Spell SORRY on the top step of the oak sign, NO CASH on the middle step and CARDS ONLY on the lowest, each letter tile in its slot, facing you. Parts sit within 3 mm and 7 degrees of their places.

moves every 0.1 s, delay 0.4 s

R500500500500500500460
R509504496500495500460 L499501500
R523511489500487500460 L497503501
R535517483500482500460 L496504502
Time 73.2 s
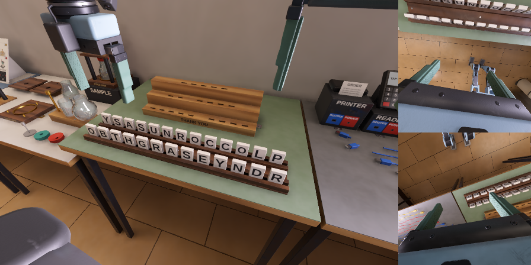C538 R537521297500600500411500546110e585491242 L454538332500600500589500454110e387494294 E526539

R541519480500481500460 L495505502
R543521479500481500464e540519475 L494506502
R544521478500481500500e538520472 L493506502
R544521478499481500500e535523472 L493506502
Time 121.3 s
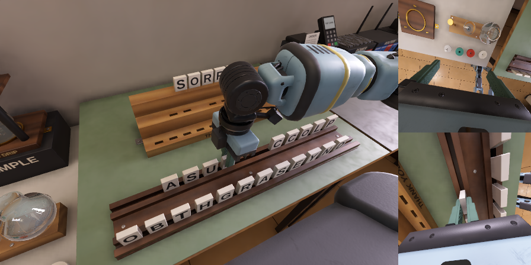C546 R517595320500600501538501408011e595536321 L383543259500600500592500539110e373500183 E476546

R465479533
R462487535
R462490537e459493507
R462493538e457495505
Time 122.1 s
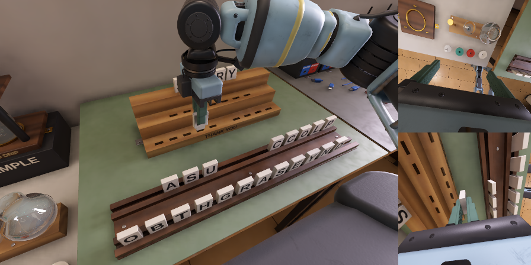C546 R496573341500600500538500408011e568527326 L383544259500600500592500539110e373500183 E476546

R489511512
R496508506
hold
hold
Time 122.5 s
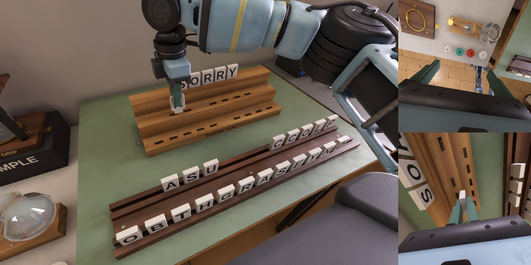C546 R482573354500600500538500408011e552527326 L383543259500600500592500539110e373500183 E476546

hold
R500506500
R499511500
R500514500
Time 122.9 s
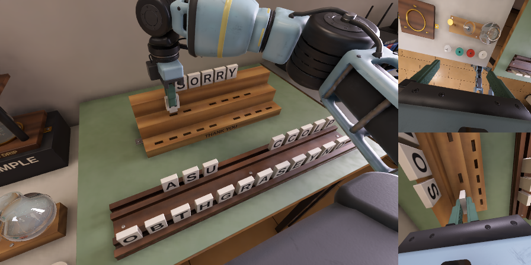C546 R480575357500600500538500408011e551528326 L383543259500600500592500539110e373500183 E476546

R500513500
R500509500
R500503500
hold
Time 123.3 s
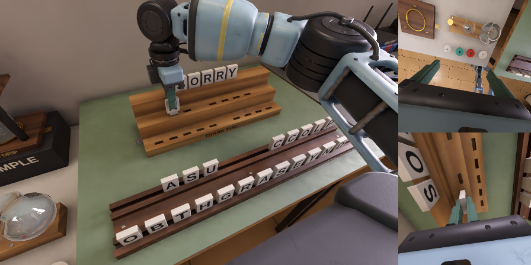C546 R480579357500600500538500408011e551530327 L383543259500600500592500539110e373500183 E476546

hold
R500501500500500500513
hold
hold
hold
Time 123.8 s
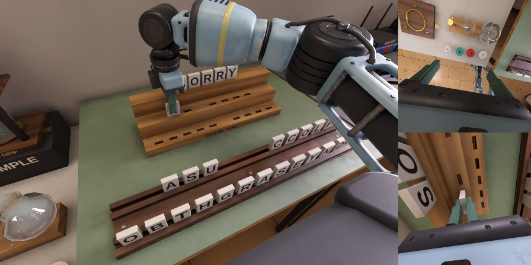C546 R480581357500600500538501408011e551531327 L383543259500600500592500539110e373500183 E476546

R500500500
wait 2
R500483499
R499468494
R495469477e501482498
R492481458e503486498
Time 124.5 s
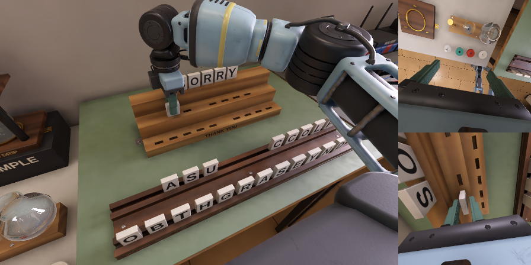C546 R480582357500600501538501408024e551531327 L383543259500600500592500539110e373500183 E476546

R491492449e504490498
R491499447
R491505446
R490505446
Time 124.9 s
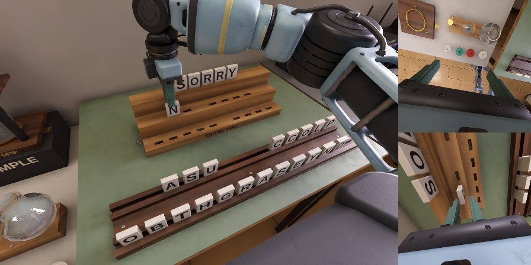C546 R479571350500600501538501408024e552525326 L383543259500600500592500539110e373500183 E476546

R491509446
R491510447e487500498
R491512448e482497496
R491513448
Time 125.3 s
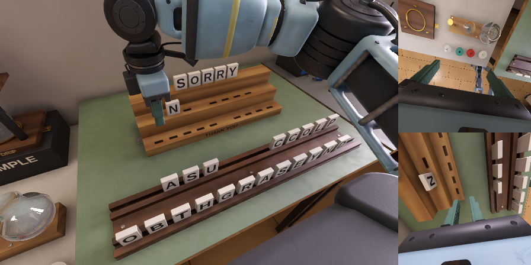C546 R474570326500600501538501408024e550523325 L383542258500600500592500539110e373499183 E476546

R491516448
R491517450
R492517456
R494517463
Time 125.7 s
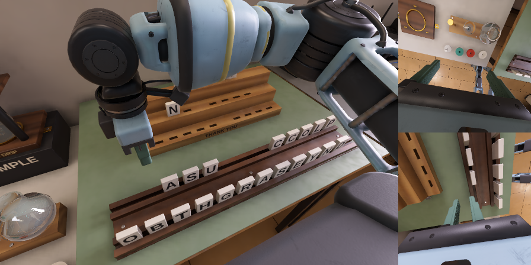C546 R470575303500600501538501408024e543523324 L383543259500600500592500539110e373500183 E476546

R496516475e485503495
R497513486
R499507494
hold
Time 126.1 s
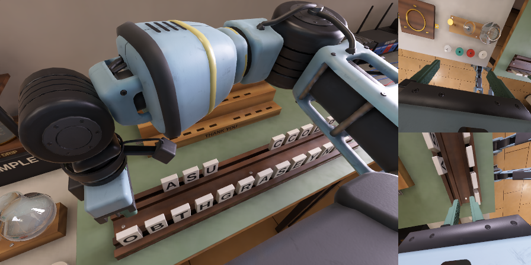C546 R466583283500600501538501408024e531526321 L383543259500600500592500539110e373500183 E476546

hold
hold
R500510501
R500520501
